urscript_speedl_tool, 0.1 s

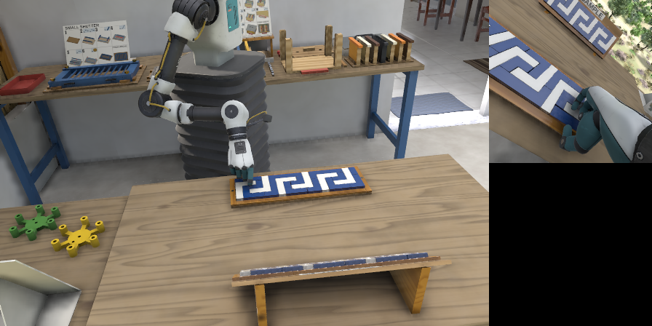R -40 693 1030, 3 100 8, 10 8 -99, 20, tips 17 22 107, 17 70 108, 7 44 64, -10 42 57, -22 41 51. Base. Camera 1536, -4 52 85, 100 8 0

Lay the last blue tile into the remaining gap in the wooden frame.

speedl(in_tool([0.000, 0.000, 0.000, 0.00, 0.00, 0.00]), a=5)
rq_move(188)
set_thumb([0.000, 0.000, 0.000])
set_index([0.000, 0.000, 0.000])
set_middle([0.000, 0.000, 0.012])
set_ring([0.000, -0.005, 0.020])
set_little([0.000, 0.000, 0.000])
set_base([0.000, 0.000, 0.00])
